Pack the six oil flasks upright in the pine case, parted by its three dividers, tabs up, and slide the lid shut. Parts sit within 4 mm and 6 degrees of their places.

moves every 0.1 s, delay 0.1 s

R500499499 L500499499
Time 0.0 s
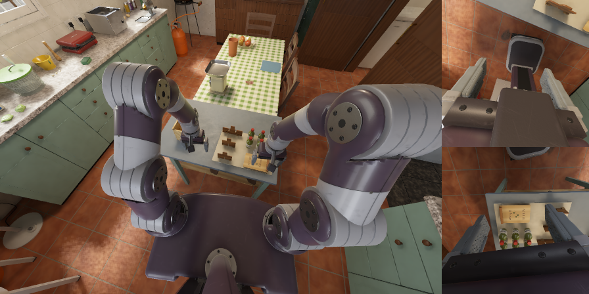C558 R549646323500600501401500511094e550532283 L471656347500600499599500489094e463541309

L500499499 B502502502
B509508508
B517516516
B525524524
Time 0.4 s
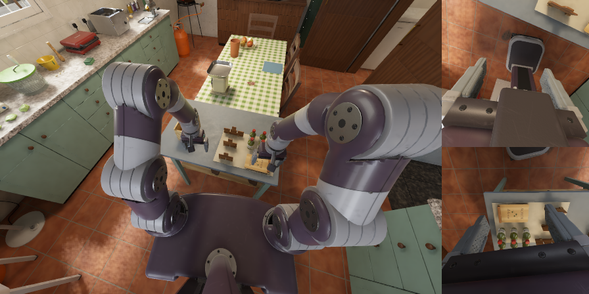C558 R548646324500600501401500511094e549532283 L470655348500600500599500489094e463541311

B531531531
B537537537
R498500501 B542541542
B544544545
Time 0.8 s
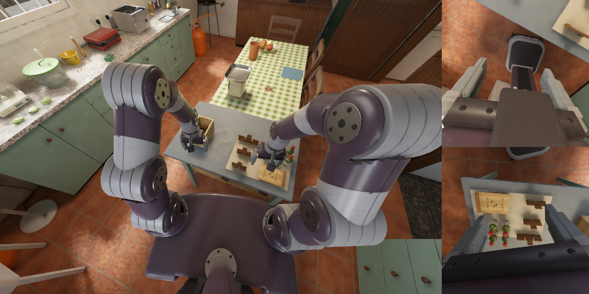C558 R548646323500600501401500511094e551532279 L470656348500600499599500489094e465541308

B545546546
B546545545
B544543544
B540541541
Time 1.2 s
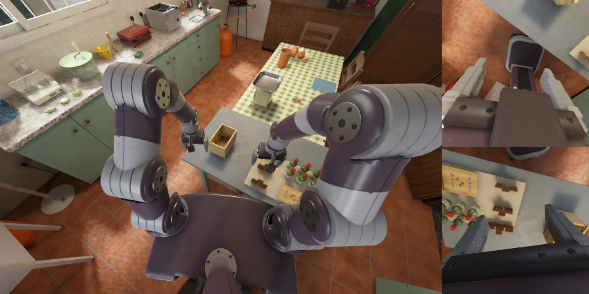C558 R549646323500600500401500511094e552532279 L471656347500600499599500489094e466541307

B536536536
B531529530
B523522523
B515515515
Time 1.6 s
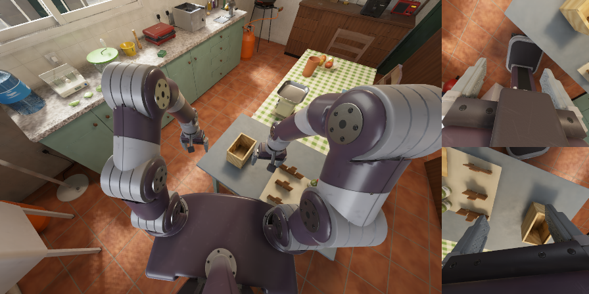C559 R549646322500600500401500511094e552532279 L471656347501600499599499489094e466540307

B507507507
hold
hold
hold
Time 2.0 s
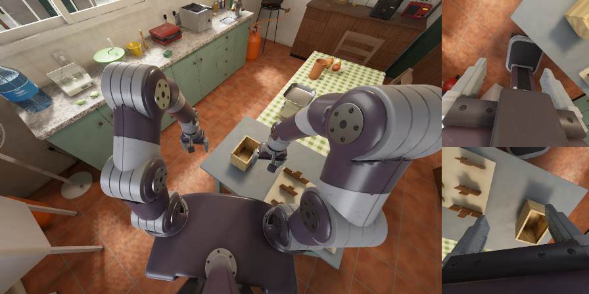C558 R549646322500600500401500511094e550532282 L471656347500600499599500489094e464540309

hold
hold
hold
hold
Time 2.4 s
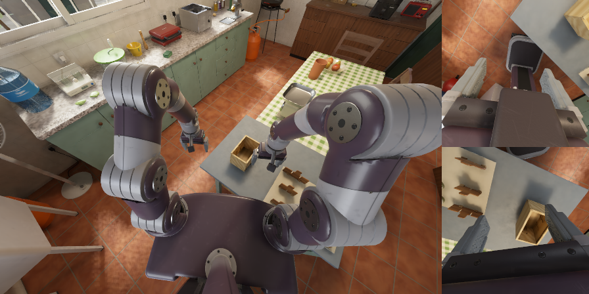C558 R549646323500600500401500511094e550532282 L471656347500600499599500489094e463541309

hold
hold
R503501500500499500460 L499499499500501500500
R506504501500497500460 L497500500500503499500
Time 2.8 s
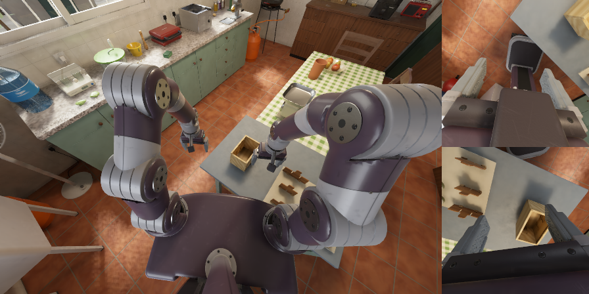C558 R549646323500600500401500511094e549532283 L471656348500600499599500489094e463541310

R510508501500496500460 L495500499500507498500
R515510502500494500471 L493501499500511497500
R520513503500492500500 L491501499500515497500
R523517503500491500500 L489501498500517496500
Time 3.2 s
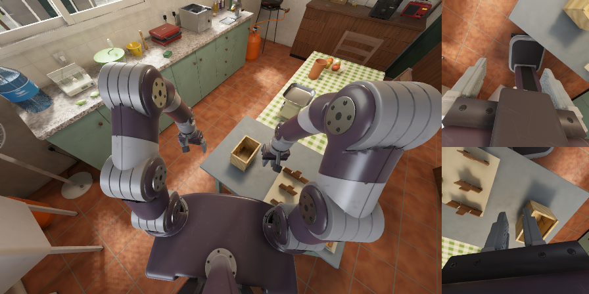C558 R555650324499600500400499503026e552534286 L468657348504600499597496476094e461541310

R526518504501490499500 L489501498500518496500
R527519504501489499500 L489501499500518496500
R527519504501489499500 L488501499501518496500
R527519504500489499500 L488501498501518496500
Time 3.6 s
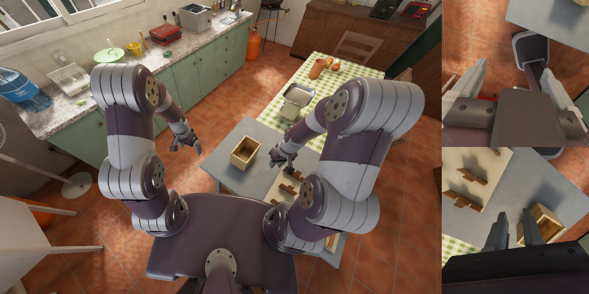C558 R566659326499600500401499488026e558539295 L463657348510599497586490450094e457541311

R527519505500489499500 L488500498501518495500
R527519505501489499500 L488501498502517495500
R528519504501489499500 L488501499502517496500
R528519504500489499500 L488501498502518496500
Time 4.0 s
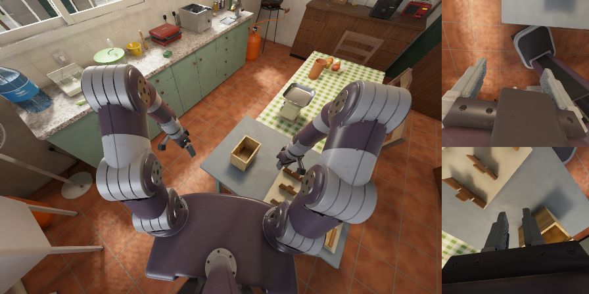C558 R578667329499600500404499471026e567546302 L458658347517598496569485429094e452542311

R527519505500489499500 L489501498502518495500
R527519505501489499500 L489501499503518495500
R527519505501489500500 L488501499503517495500
R527519504501489500500 L488501498503517495500
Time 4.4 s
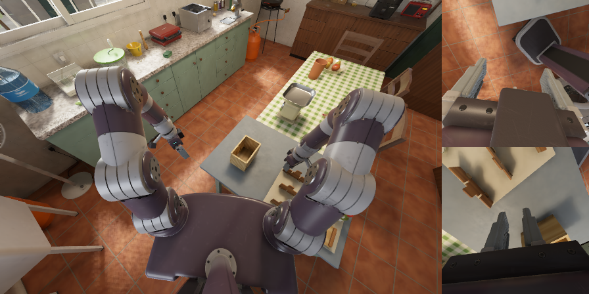C558 R590676331499600500410499456026e576554307 L453659347523597494545484412094e448544313

R528519504500489499500 L488501498504517495500
R528519505500489499500 L488501499504517495500
R527519505501490499500 L488501499504517495500
R527519505501490499500 L488501499505517495500
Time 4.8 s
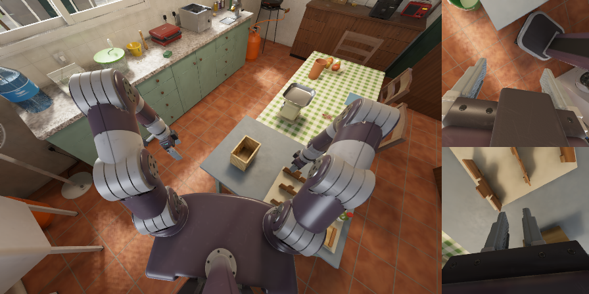C558 R602685333499600500419499441026e586563310 L448659347530595492519486403094e442546314

R527519505500489499500 L488501498505517495500
R527519505500489499500 L488501498505517495500
R526518505501489499500 L488501499505516495500
R523516504501490499500 L489500499505515495500
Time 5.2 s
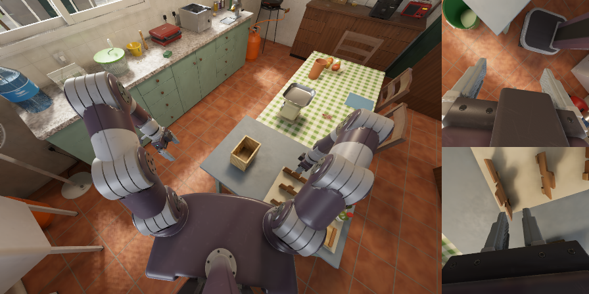C558 R614694336499600499429499429026e594573312 L443660347536593491493493401094e437549315

R519513503501492499500 L491500499504512496500
R515510503501494499500 L494501499503508497500
R510506502500496499500 L496500499502505499500
R506503501
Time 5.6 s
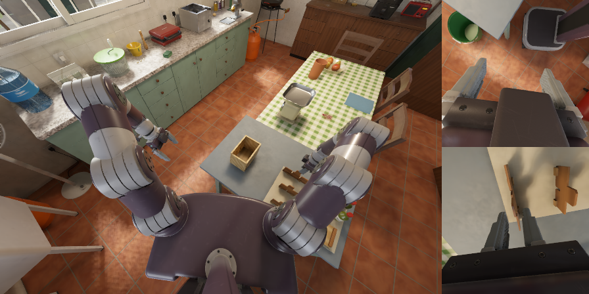C558 R622700337500600500438500422026e599581312 L440660347539591490476500403094e434551316

R503501500
R501499499501500500500 L499499499500500500500
hold
hold
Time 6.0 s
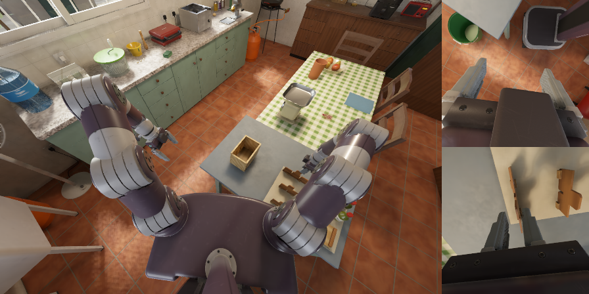C558 R623700337500600500439500421026e600583312 L439660347539591490475500403094e433551316

hold
hold
L500499498
R499499499
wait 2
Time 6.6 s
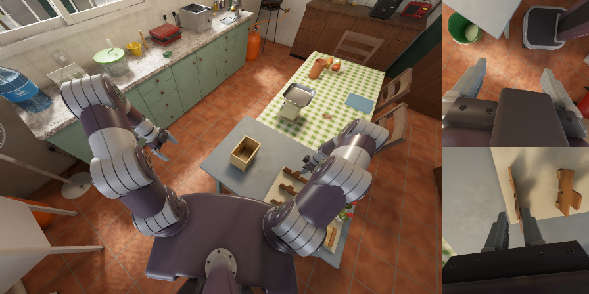C558 R623700337500600500439500421026e600582312 L439660347539591490475500403094e433551316

hold
R500504499
R500510498500499499500
R500516498
R499519498
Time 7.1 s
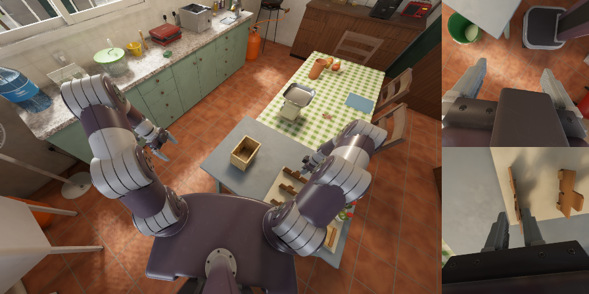C558 R623703337500600500439500421026e600584313 L439660347539591490475500403094e434551316

R500518498
R500514499
R500509499
R499506499
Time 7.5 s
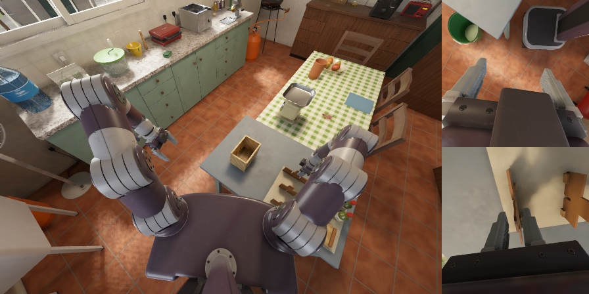C558 R623711337500600500439500421026e601591314 L439660347539591490475500403094e433551316

hold
R500500499
R500499499501500500474
hold
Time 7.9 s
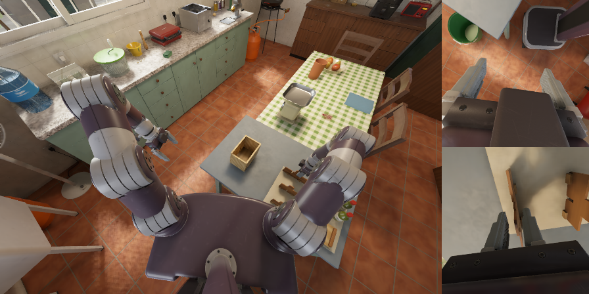C558 R623712337501600500439500421026e602593314 L439660347539591490475500403094e434551316

hold
hold
hold
hold
R499491499
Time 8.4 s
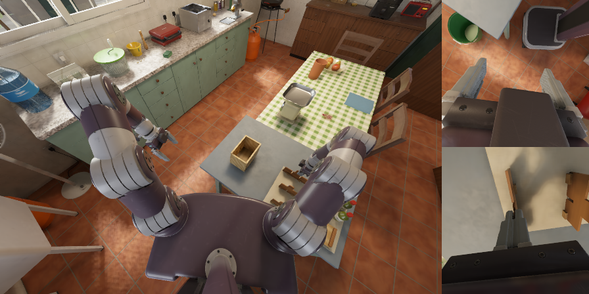C558 R623712337500600501439501421003e602593314 L439660347539591490475500403094e434551316

R499482500
R495470502500503500500
R489462504500506500500
R480464507499510500500
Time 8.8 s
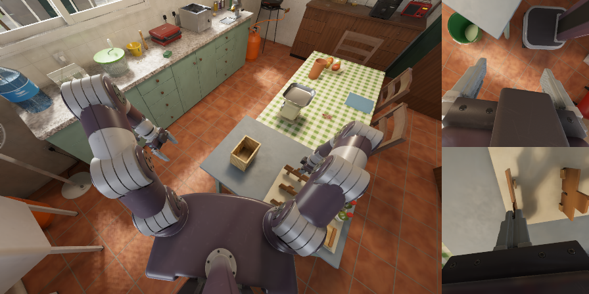C558 R621703338501600501437501423003e600586313 L439660347539591490475500403094e433551316

R473470510499514501500
R468477512500517501500
R466482513500518501500
R465484513500518501500
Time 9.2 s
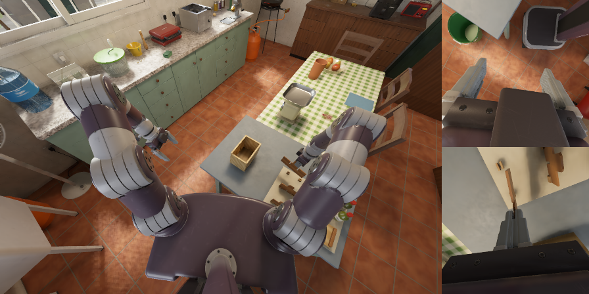C558 R610691343501600501421501438003e591574314 L439660347539591490475500403094e434551316

R466484513500518501500
R466484513500519501500
R465485513500519501500
R465487513500518501500
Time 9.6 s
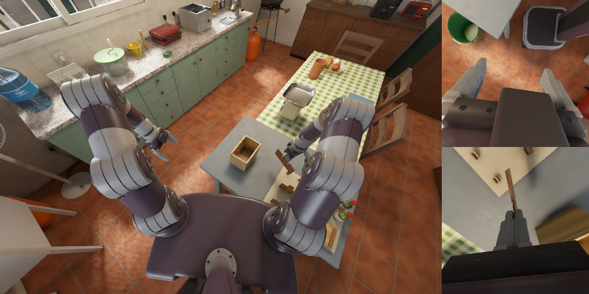C558 R595684349501600501407501463003e581567317 L439660347539591490475500403094e434551316

R466488513500518501500
R466490513500519501500
R466491513500519501500
R466492514500518501500
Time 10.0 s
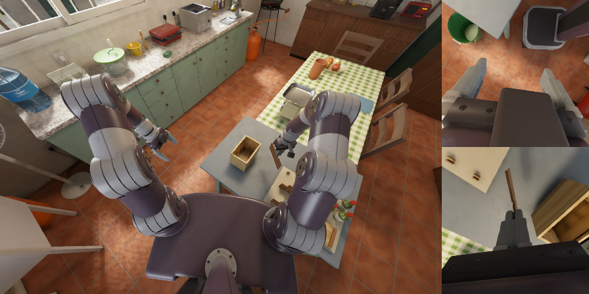C558 R580680355501600501401501490003e570564319 L439660347539591490475500403094e434551316

R466493514500518501500
R466495513500519500500
R466496513500519500500
R466498513501518501500
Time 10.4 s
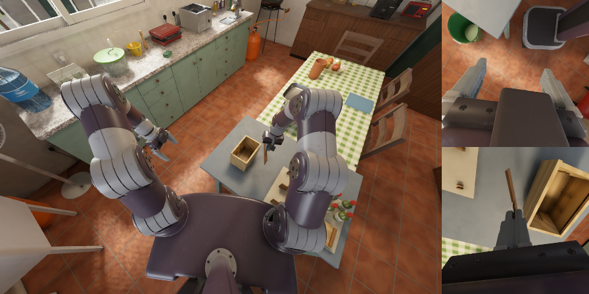C558 R565677362501600500402501518003e560563322 L439660347539591490475500403094e434551315

R466499513501518501500
R467499514500518501500
R467499514500518501500
R470500512501516501500
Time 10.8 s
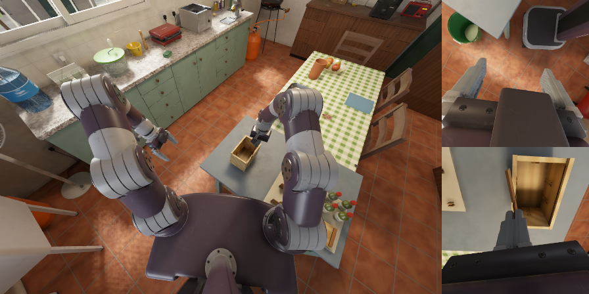C558 R550677369500600500410500545003e551565324 L440660347539591490475500403094e434551315

R474499510501514500500
R482499506500510500500
R490499503500506501500
hold
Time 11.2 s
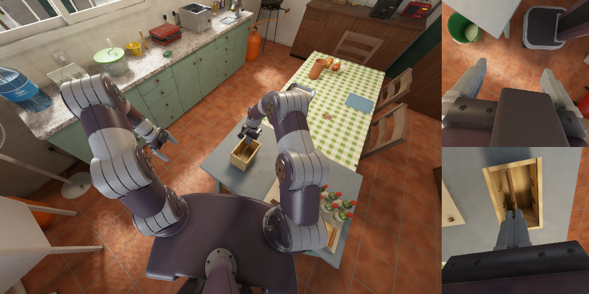C558 R541677373501600500420500560003e545568326 L440660347539591490475500403094e434551315

hold
R501499499
hold
hold
hold
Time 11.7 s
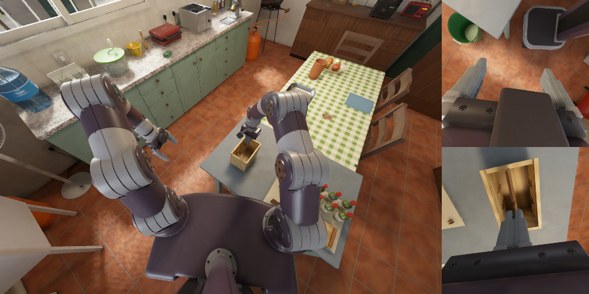C558 R540677373500600500421500561003e544568326 L440660347539591490475500403094e434551315

hold
R502499498
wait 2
R501500499
hold
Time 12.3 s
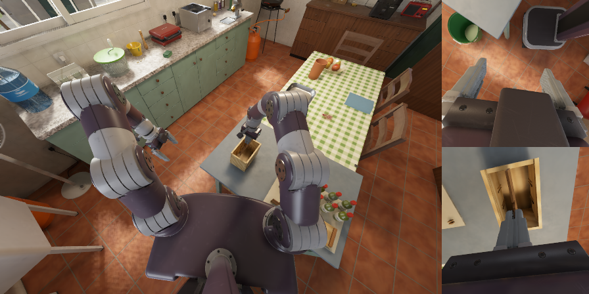C558 R540677373500600500421500561003e544568326 L440660347539591490475500403094e434551315

R501503500
R502510501501500500500
R502519501
R502526499
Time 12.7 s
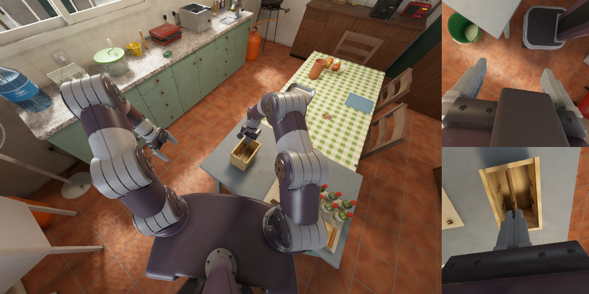C558 R540679373500600501421500561003e545570327 L440660347539591490475500403094e434551315

R501530499
R501531499
R500531499
R500531498
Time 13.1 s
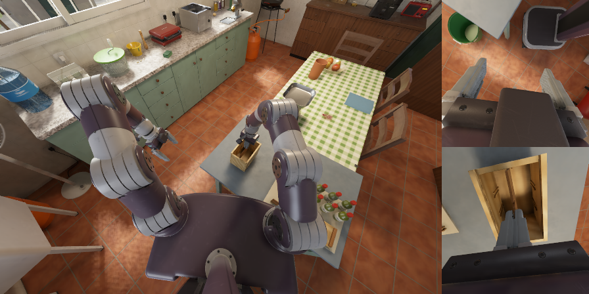C558 R541692374500600500421500561003e544580331 L440660347539591490475500403094e434551315

R501531498
R501530499
R501526499
R501520499
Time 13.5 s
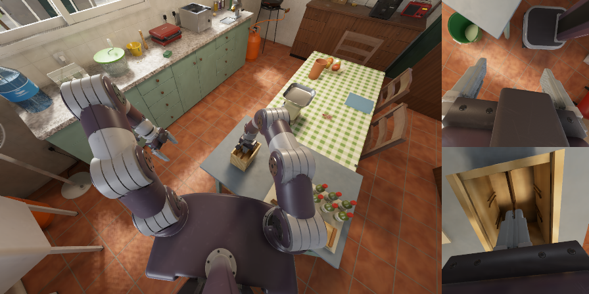C558 R541706374500600500421500561003e544591334 L440660347539591490475500403094e434551315

R501514499
R500509498
R500505498
hold
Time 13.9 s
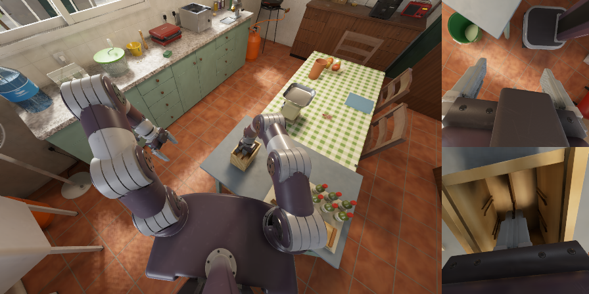C558 R541713373500600501421499561003e544598335 L440660347539591490475500403094e434551315

R501501499
hold
hold
R501499499
hold
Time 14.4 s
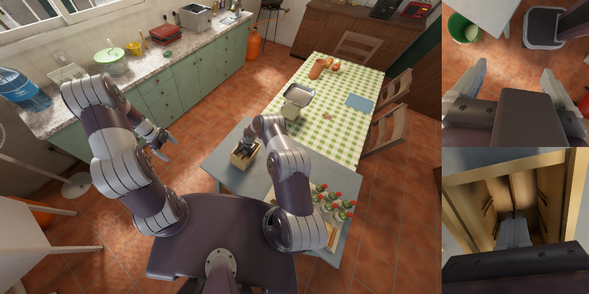C558 R541713374500600501421499561003e544598335 L440660347539591490475500403094e434551316

hold
hold
R500499499500500500511 L500499498
hold
hold
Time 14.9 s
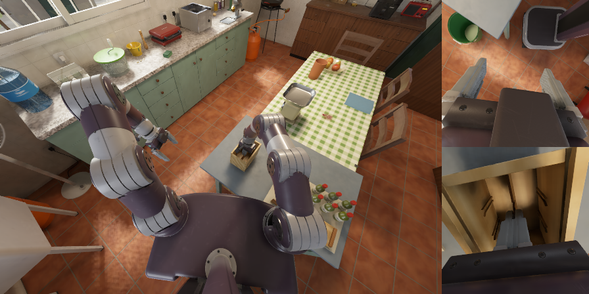C558 R541713373500600501421499561003e544598335 L439660347539591490475500403094e434551315

hold
hold
hold
R501497499
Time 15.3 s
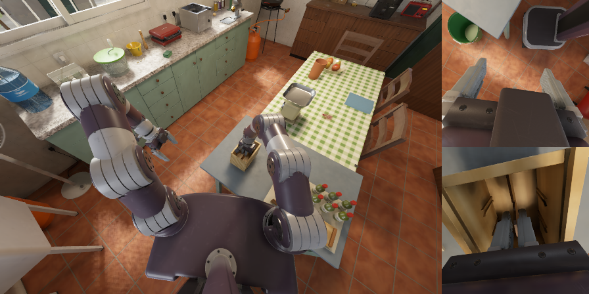C558 R541713373500600501421499561014e544598335 L439660347539591490475500403094e434551315

R501491499
R501481499
R501468499
R502461497500501500500
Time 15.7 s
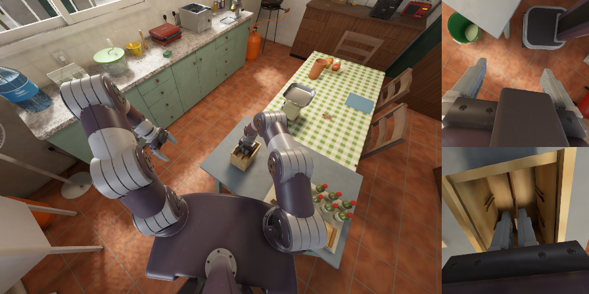C558 R541708373500600501421499561014e544594334 L439660347539591490475500403094e434551315

R506465494500504499500
R511474490499508500512
R517485484499512500500
R521494480499515500500
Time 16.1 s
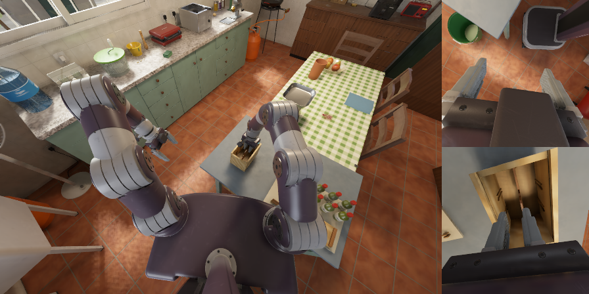C558 R544694371500600501427499568026e546581331 L439660347539591490475500403094e434551315

R524499478500517500500
R524502477500518500500
R524502477500518500500
R525502477499518500500
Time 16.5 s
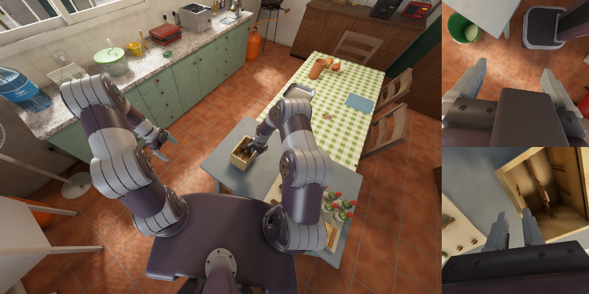C558 R554694361500600501447499585026e552576328 L439660347539591490475500403094e434551315

R525502477499518499500
R524503477500518499500
R524503477500518500500
R524502477500518500500
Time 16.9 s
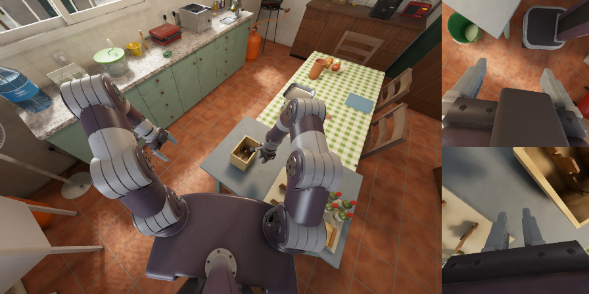C558 R564696351500600501472499596026e559574326 L439660347539591490475500403094e434551315

R525502477500518500500
R525502477500518499500
R524502477499518499500
R524502477500518500500
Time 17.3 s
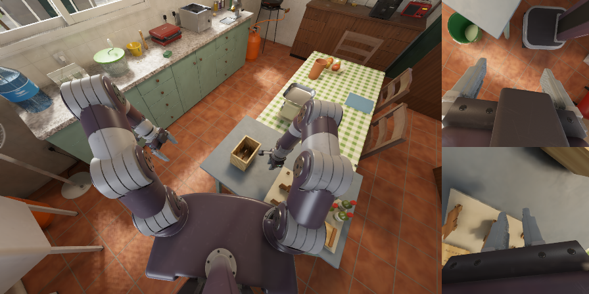C558 R575697341501600501500499600026e568573323 L439660347539591490475500403094e434551316

R524502478500518500500
R524503477500518500500
R524503478500518500500
R524502477500518500500
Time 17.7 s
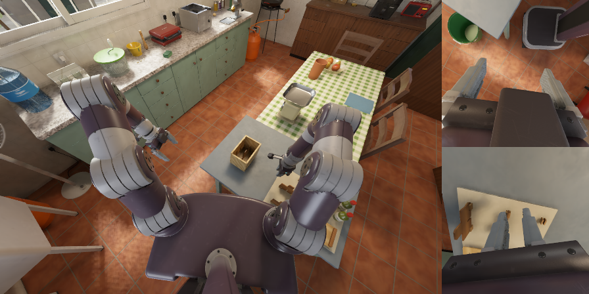C558 R586699332500600501528499596026e578573318 L439660347539591490475500403094e434551316

R524502477500518499500
R523502478500517499500
R520502481500515500500
R517501485500512500500
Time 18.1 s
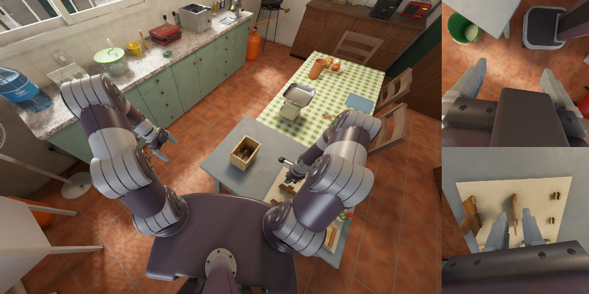C558 R596700322501600501552499585026e587574313 L439660347539591490475500403094e433551316

R511500490500508500500
R506499495500504500500
R502499498
hold
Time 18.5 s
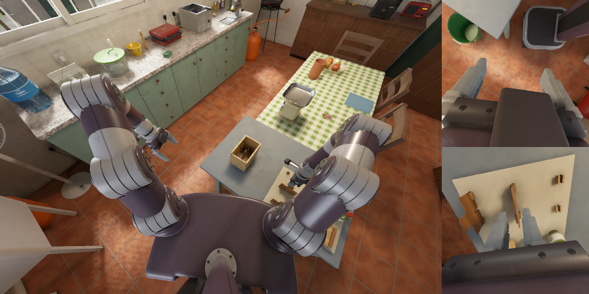C558 R600700319501600501561499579026e592574309 L439660347539591490475500403094e433551316

hold
hold
hold
R500505499
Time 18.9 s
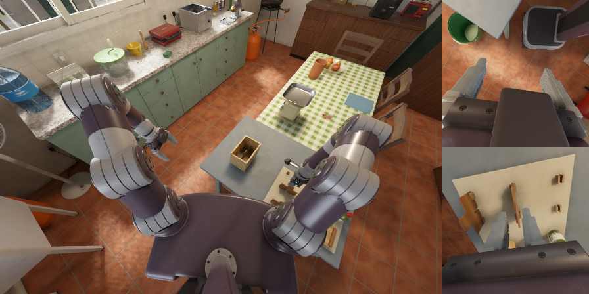C558 R600700319501600501561499579026e592574309 L439660347539591490475500403094e434551316

R500511498
R500516498
R500519499500501500500e501519502 Le500500501
R499518499e499519500 Le500500502
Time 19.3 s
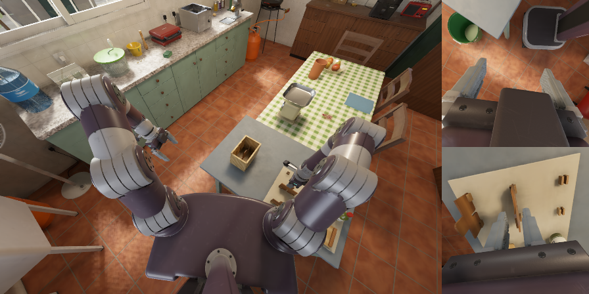C558 R600706318500600500561499579026e593579310 L439660347539591490475500403094e434551316

R499514499e499516500 Le500500502
R500510499e499511500 Le500500502
R500507499
hold
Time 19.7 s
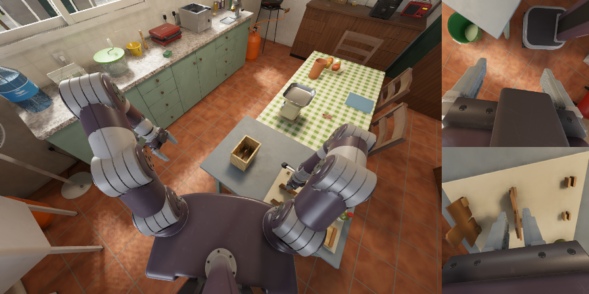C558 R600712318500600500561499579026e593585310 L439660347539591490475500403094e433550316

hold
hold
R500499499500500500474
hold
hold
